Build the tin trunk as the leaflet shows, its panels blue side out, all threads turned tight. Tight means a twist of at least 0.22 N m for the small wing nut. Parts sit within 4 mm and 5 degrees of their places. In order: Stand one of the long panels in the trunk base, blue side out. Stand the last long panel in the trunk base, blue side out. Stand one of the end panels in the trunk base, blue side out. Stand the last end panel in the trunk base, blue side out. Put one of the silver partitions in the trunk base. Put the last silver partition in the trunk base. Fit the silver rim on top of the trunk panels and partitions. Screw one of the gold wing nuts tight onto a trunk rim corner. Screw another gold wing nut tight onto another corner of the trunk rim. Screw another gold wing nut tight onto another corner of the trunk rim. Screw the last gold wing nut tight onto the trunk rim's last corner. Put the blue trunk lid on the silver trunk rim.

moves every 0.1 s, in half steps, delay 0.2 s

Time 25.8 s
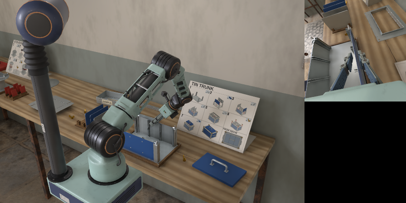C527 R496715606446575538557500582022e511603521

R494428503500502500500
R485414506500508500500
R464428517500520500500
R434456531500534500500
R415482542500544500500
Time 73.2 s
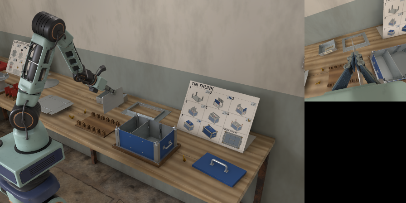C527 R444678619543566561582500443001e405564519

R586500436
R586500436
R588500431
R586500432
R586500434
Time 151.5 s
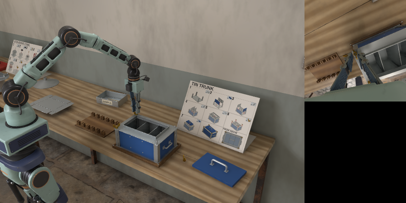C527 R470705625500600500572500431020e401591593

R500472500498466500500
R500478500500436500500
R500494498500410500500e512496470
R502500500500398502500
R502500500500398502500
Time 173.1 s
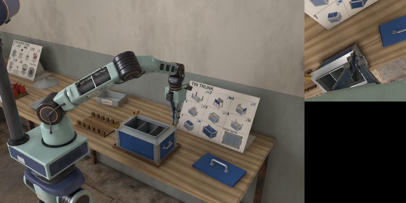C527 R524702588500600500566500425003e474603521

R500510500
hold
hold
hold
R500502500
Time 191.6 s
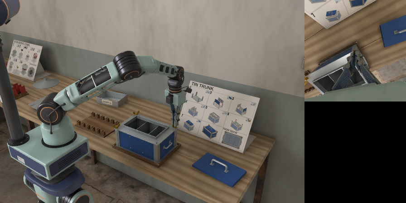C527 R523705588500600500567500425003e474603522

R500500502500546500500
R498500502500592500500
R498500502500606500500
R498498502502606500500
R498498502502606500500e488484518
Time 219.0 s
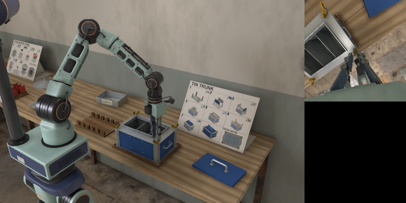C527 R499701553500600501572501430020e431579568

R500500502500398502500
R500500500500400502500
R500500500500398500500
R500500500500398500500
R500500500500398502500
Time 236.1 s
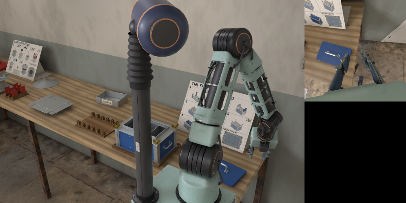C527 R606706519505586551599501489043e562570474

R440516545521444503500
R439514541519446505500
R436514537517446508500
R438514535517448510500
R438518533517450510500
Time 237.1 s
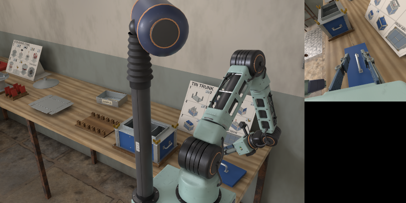C527 R576719539444564552569500573043e581594492

R500512500500500500500
hold
hold
hold
hold
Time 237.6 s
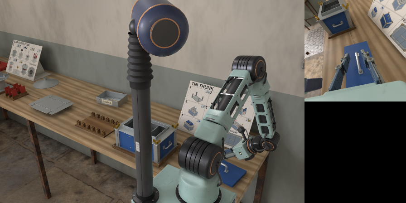C527 R575723539443564552568500574043e582598494

R500520502
R500540502502502500500
R500544502
R500538500
R500526500
R500514500500500500500
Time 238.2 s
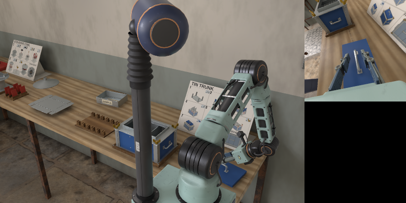C527 R575731539444564553568500573043e586605497

R502504500
hold
hold
R500500498500500500460
R500500498500500500460
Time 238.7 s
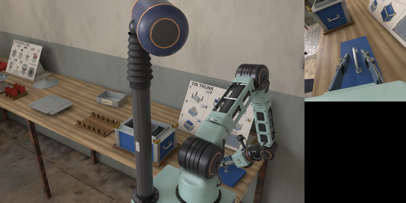C527 R575734539444564553568500573043e587607497

R500500500500500500460
hold
hold
hold
hold
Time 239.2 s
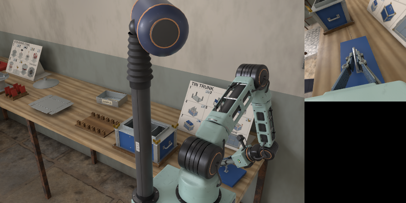C527 R575734539444564553568500573009e587607497

hold
hold
hold
R500474500
R498446500
R495418505
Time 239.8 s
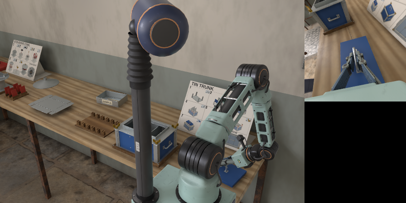C527 R575732539444564553568500573009e586605496

R487404508498500500500e448424475
R470404518498498500500
R449412529
R436424537500496500500
R429438538
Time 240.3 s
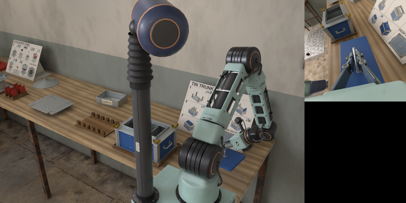C527 R568708543444565552568500574009e572585489

R421444543502496502500
R417450546502496502500
R418460548500496502500
R412470548500496500500
R410484549502496500500
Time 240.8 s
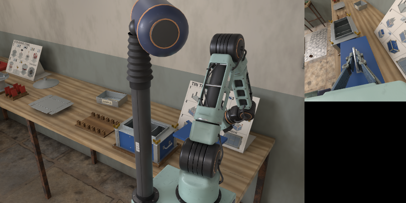C527 R547693554441564549565501576009e557575484

R410492551502496500500
R410496551502496500500e461506522
R410498549500496502500e461508524
R408500549500496500500
R408498551502496500500
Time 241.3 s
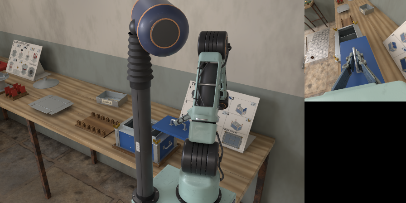C527 R521691568439564547561500579009e546575488

R406496551502496500500
R412498548500496500500
R410498549502496502500
R416500548502496502500
R436510535
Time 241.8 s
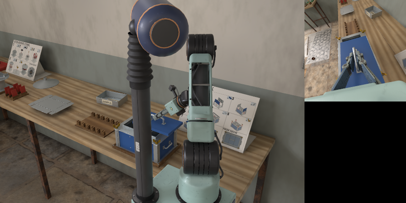C527 R495691582437564544558500581009e537579495

R459518522
R483512510
R497504505
R500500500
hold
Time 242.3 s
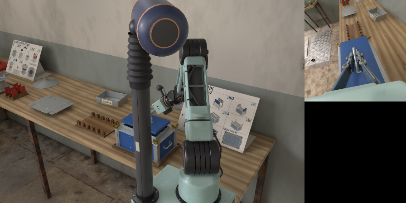C527 R485694588437564544557500582009e534583500

hold
hold
R501510496
R501520494500500502500
R501522496
R500518498
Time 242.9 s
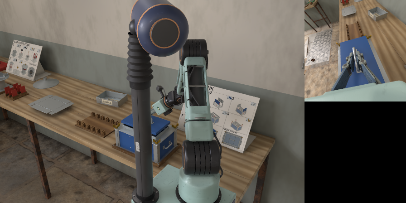C527 R485696587437564544557500582009e534585501

R500516500
R502516500e493510509
R502510500
hold
hold
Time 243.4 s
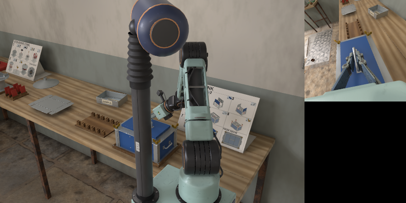C527 R485701587436563544557501582009e534587503

hold
R500500500500500500527
hold
hold
hold
hold
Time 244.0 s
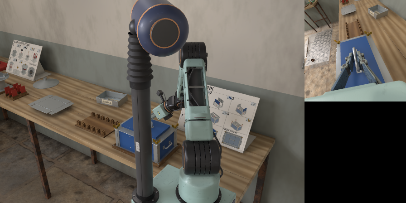C527 R485701587436563544557501582025e534587503

hold
R500494500
R500470500
R502444498500500500504
R507422495
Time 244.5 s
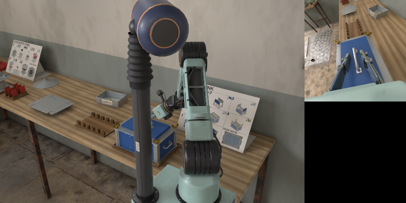C527 R485698587436563544557501582036e534586502

R515412492500500500517
R526414484
R532422480498500500514
R530440480
R520458485
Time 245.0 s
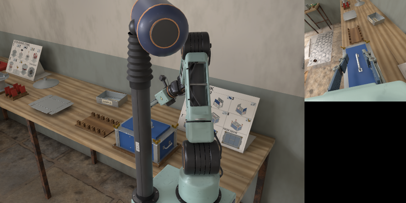C527 R490676583437564544558501582059e535573488

R509480493
hold
hold
hold
hold
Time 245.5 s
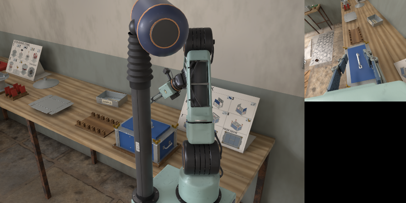C527 R493670581436564544557501582059e535570483

hold
hold
hold
hold
hold
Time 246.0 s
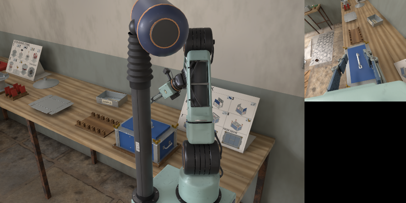C527 R493670581436564543557501582059e535570483

hold
hold
hold
hold
hold
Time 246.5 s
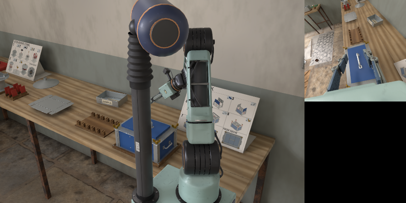C527 R493670581436564543557501582059e535570483

done
